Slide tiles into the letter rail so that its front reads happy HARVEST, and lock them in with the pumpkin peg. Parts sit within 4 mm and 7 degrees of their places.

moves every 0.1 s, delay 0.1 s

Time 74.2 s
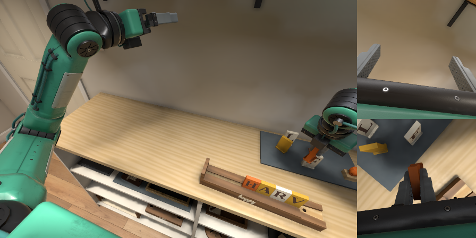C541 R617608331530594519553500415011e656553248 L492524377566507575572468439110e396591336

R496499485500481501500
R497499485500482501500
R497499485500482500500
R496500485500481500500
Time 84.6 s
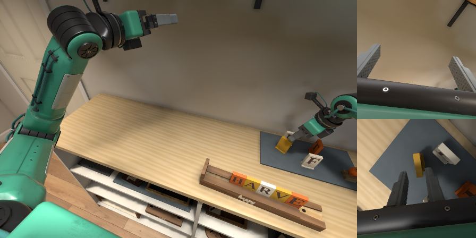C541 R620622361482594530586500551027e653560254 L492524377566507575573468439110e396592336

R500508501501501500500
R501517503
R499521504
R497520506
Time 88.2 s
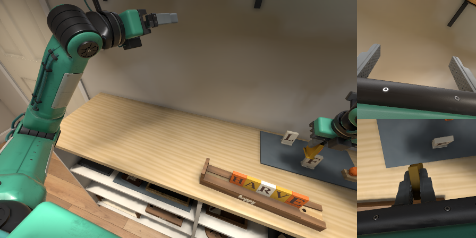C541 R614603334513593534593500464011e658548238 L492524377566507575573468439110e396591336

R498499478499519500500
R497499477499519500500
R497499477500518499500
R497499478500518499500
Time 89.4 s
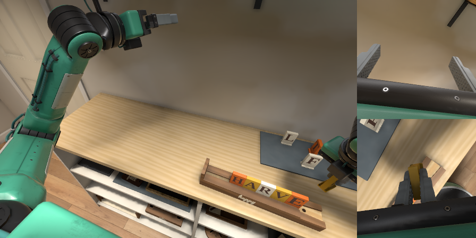C541 R611604305533593512533501405011e659546234 L492524377566507575573468439110e396592336

R497501477499519500500
R496503477500518500500
R496504478500518500500
R496507478499519500500e500500500
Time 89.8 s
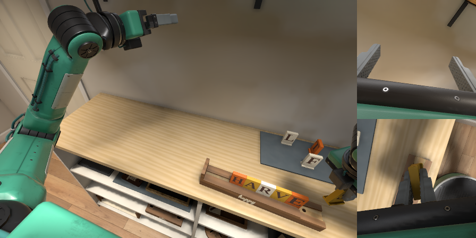C541 R609605295535594502504501400011e660547233 L492524377566507575573468439110e396592336

R496510480499519500500
R496512481500518500500
R496516482500518500500
R497525484500517500500
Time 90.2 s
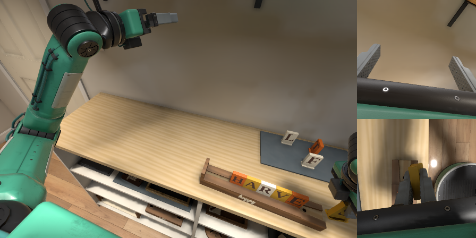C541 R607610286534594491476500403011e660548232 L492524377566507575573468439110e396591336

R497532487500515500500
R498529492500509500500
R499522496
R499511498
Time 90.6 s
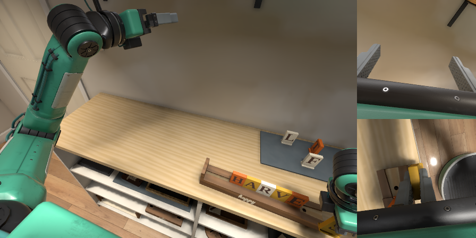C541 R606622282532594485458500409011e660554233 L492524377566507575573468439110e396591336

hold
hold
hold
R505500508e499496504
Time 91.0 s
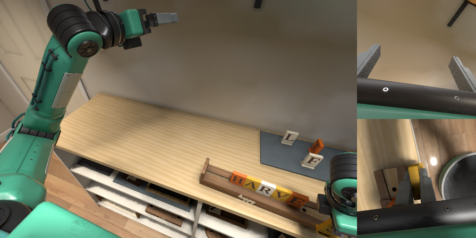C541 R606624282532594485459500409011e660555233 L492524377566507575573468439110e396591336

R511501516
R513502520
R513502521
R511502519
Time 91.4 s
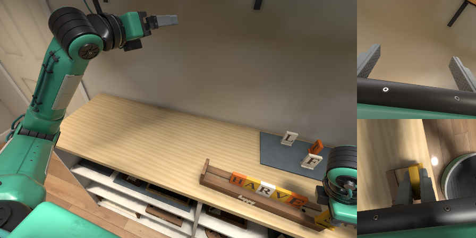C541 R611626289532594485459499409011e660556235 L492525377566507575573468439110e396592336

R508504514
R505507509
R502509505
R499509502
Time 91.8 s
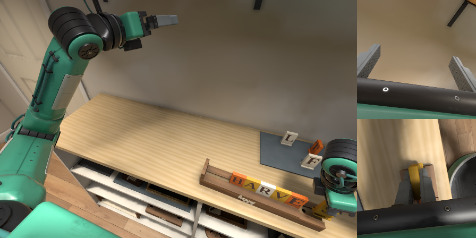C541 R614629295532594485459500409011e659557237 L492525377566507575573468439110e396592336

R498509501
R495508501500500499500
R493505502
R491502503
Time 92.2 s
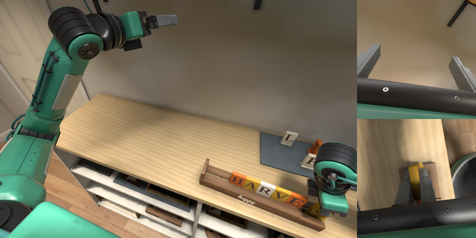C541 R613633296533593485459500409011e659559240 L492525377566507575573468439110e396592336

R489500504e495498513 Le501501501
R488500504
R486500505
R486500505
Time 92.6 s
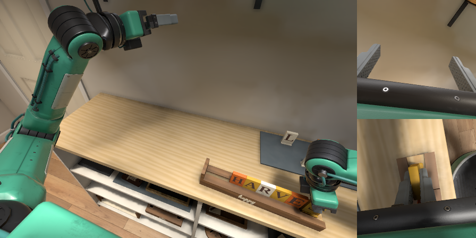C541 R608633299533593485459500409011e657558245 L492524377566507575573468439110e396591336

R485500506
R485500506
R485500506
R486500505
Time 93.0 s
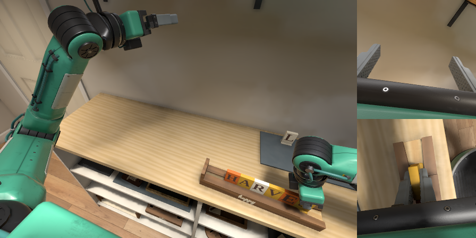C541 R602633301533593485459500409011e654558252 L492524377566507575573468439110e396591336

R489500504
R492500503
R494500502
R496500501
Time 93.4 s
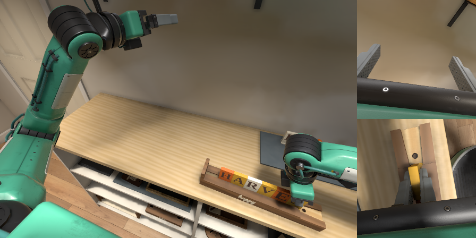C541 R597633303533593485459500409011e652559257 L492524377566507575573468439110e396591336

hold
hold
hold
R500500500501500500516
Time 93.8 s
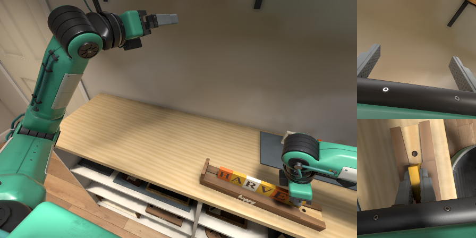C541 R597633303533593485459500409011e651559258 L492524377566507575573468439110e396591336

hold
R500500499
hold
R499494499
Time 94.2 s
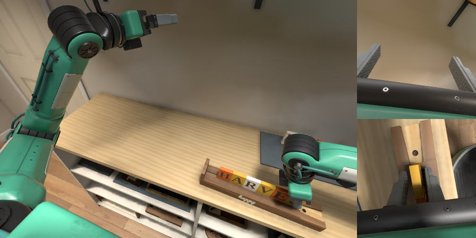C541 R597633304533593485459500409027e651559257 L492524377566507575573468439110e396591336

R497484500e499488502
R500473505500499500500e499484501
R507465512500498500500e500483498
R515468518500493500500
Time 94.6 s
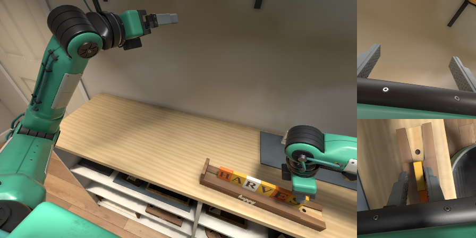C541 R597624305533593486460500408027e651555258 L492524377566507575573468439110e396591336

R521480520500487500500
R523491520500483500500
R522495518500481500500
R520496517500481500500
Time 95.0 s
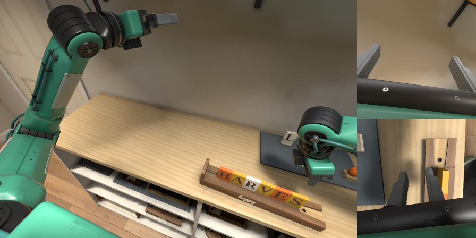C541 R606616314535593493480500402027e652550254 L492524377566507575573468439110e396591336

R519497517500481500500
R519498516500481500500
R519498516500482499500e503497493
R519499516501482500500e503497492
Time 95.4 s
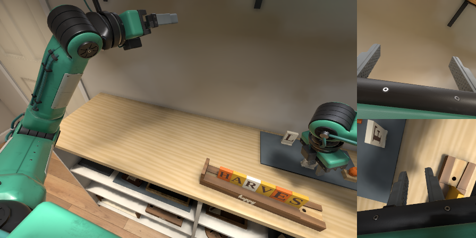C541 R615615322535593503509499400027e654550251 L492524377566507575572468439110e396591336

R519499516501481500500
R519499516501481500500
R518499516500481500500
R518499516500481500500
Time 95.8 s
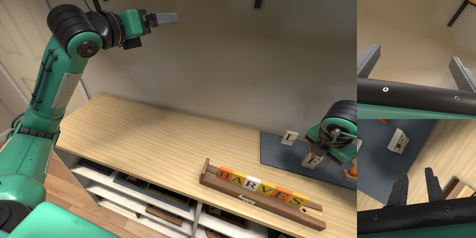C541 R623615330533593513537500407027e656549246 L492524377566507575573468439110e396591336

R518499517501481500500
R518500516501482500500
R518500515501482500500
R518500516500481500500
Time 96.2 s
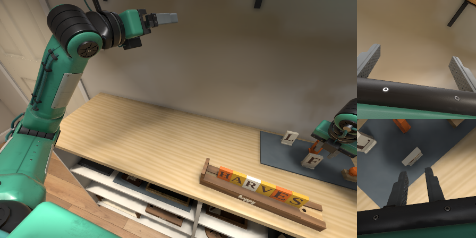C541 R631615337528593522562500421027e657551243 L492524377566507575573468439110e396591336

R517501516500481500500e500500500
R517501516501481500500
R517501515501481500500
R519503517500482500500
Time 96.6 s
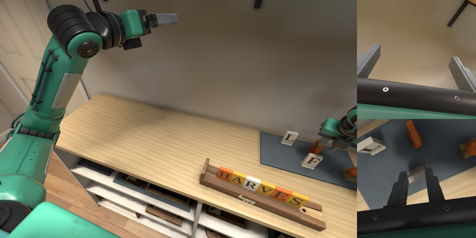C541 R640616345521593530582500443027e658551241 L492524377566507575573468439110e396591336

R521506520500483500500
R519508519501487500500
R514511514501494500500
R508509508
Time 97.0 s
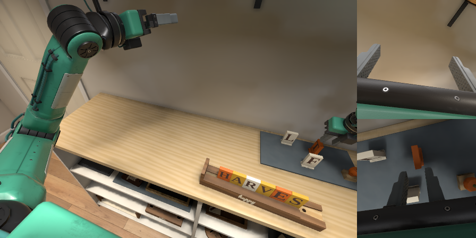C541 R648620353514593533592500462027e657554243 L492524377566507575573468439110e396591336

hold
R500499500
hold
hold
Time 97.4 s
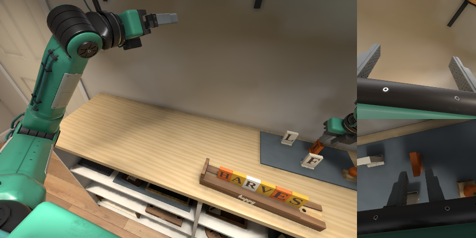C541 R650622355514593534593500462027e657556245 L492524377566507575573468439110e396591336

R499507502500499500500
R499516504
R500520506
R502521507
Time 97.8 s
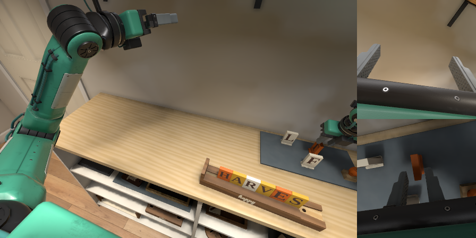C541 R650626357513593534593500463027e656557247 L492524377566507575573468439110e396591336

R502518506
R502514504
R501510503e497502508
R501509502
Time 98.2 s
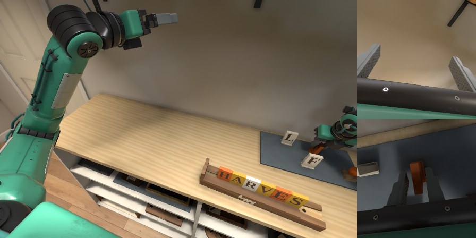C541 R651634359513593534593500463027e655561250 L492524377566507575573468439110e396591336

hold
hold
R499499499500500500473
hold
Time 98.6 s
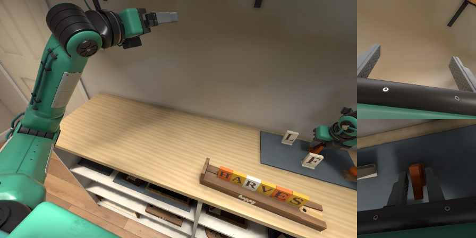C541 R651636360514593534593500463027e654561251 L492523377566507575573468439110e396591336

hold
hold
hold
hold
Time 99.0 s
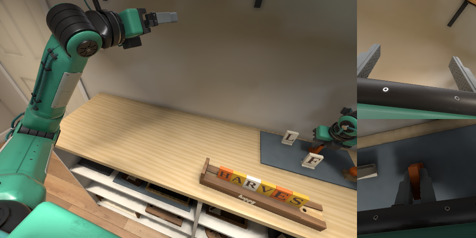C541 R651636360513593533593500463011e654561251 L492524377566507575573468439110e396591336

R500489499e499493502 Le499499497
R500477499
R499464499
R498457496
